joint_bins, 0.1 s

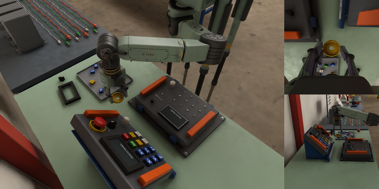R joints -62 105 80 100 74 97 52, 717 88 100, 1 0 -100, 100 -3 1, 52. Torso joints 572. Base. Camera 962 545 716, -41 -49 -77, -74 67 -3

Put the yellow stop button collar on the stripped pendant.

114 127 124 138 127 129 132 92 128 128 128 128
